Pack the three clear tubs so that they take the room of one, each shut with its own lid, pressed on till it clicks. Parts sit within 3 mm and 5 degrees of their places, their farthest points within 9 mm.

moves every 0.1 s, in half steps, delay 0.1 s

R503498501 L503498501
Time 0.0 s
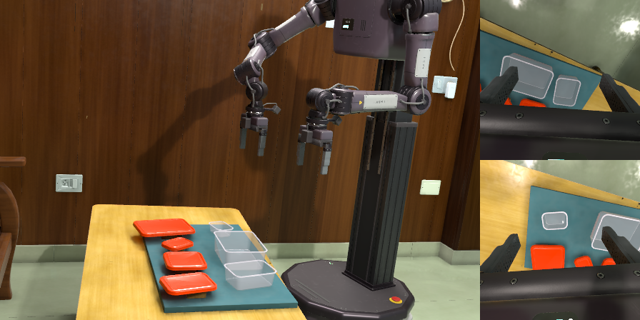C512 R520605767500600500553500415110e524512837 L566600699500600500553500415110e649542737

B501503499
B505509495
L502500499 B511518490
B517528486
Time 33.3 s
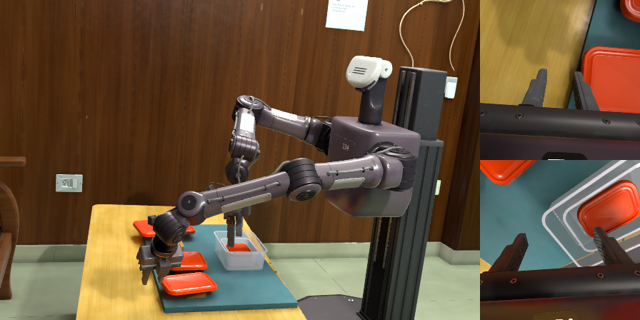C512 R511659679508600498531500595087e514567750 L457671623478587545590500544034e549588615

R476514387494576494500
R479520400492570495492
R481528417493560497500
R487534442494542499492
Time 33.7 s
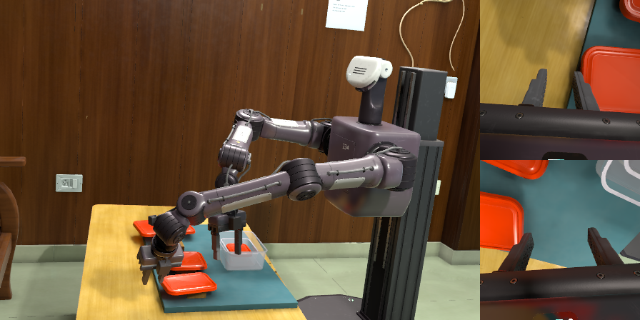C512 R506663654510599489578499563071e515576732 L457671623478587545590500544034e550588615

R491536468496524500500e508522471
R495530489498510501492e505514482
R499520498
R501510502498500501492
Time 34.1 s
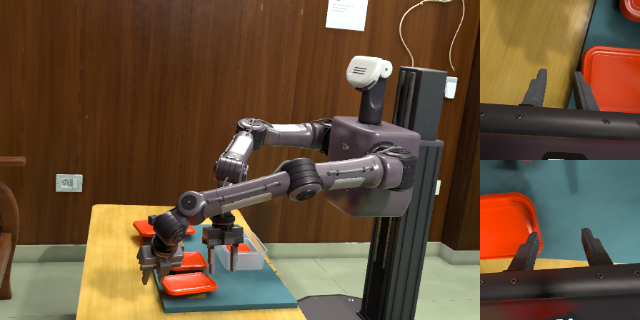C512 R504671645508599485590500544055e518582725 L457671623478587545590500544034e550588615

hold
R501496502500500500492
hold
R501498502500498500495
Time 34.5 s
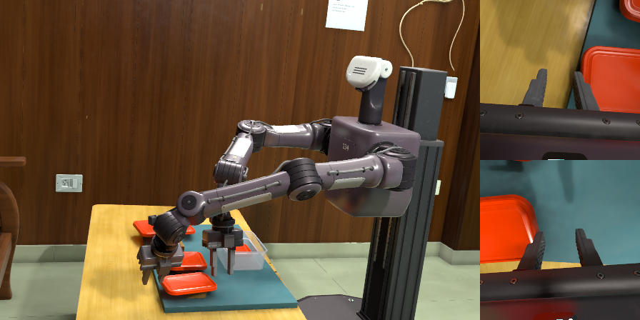C512 R504672645508599485590500544039e518583725 L457671623478587545590500544034e550588615

hold
hold
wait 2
R502498503
L505498504
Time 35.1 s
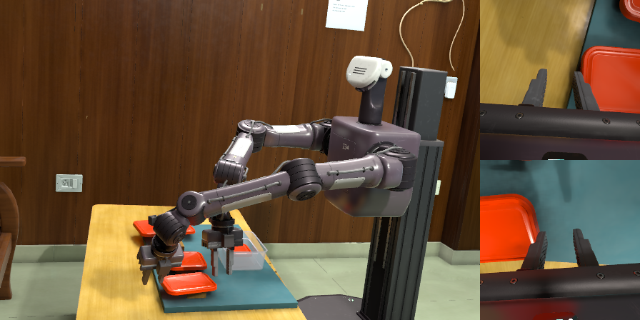C512 R504672645508599485589500545034e518583725 L457671623478587545590500544034e550588615

hold
hold
hold
R501508502 L504512502
R501518502 L504526502
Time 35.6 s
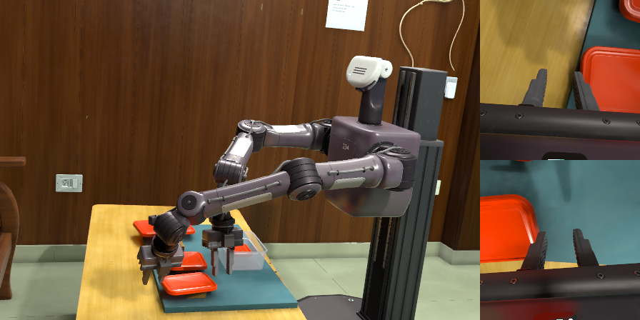C512 R504672646508599485589500545034e517582725 L457671623478587545590500544034e550588615

R498522501 L505526504
R497516499 L507516503
R493508497 L512508504
R489502497 L517500508
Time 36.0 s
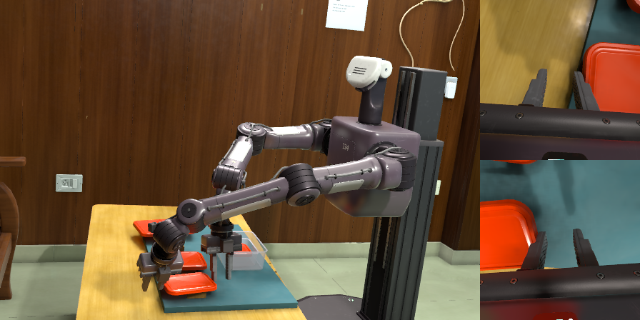C512 R503676645508599485589500545034e518585724 L457677623478587545590500544034e549592617

R492498498 L514496508
R493498500498502501500
hold
R493498500
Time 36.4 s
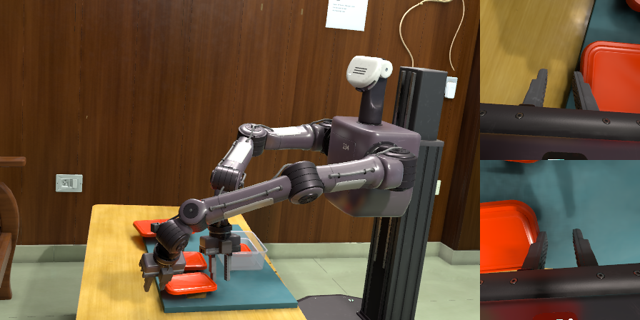C512 R503677645509599485589499545033e518585723 L458677623477587544589501545033e550590613

hold
R493490500 L510494508
R493480500 L510484508
R493460500 L511464507502502496500
R494442501498500501500 L513450509502500496500
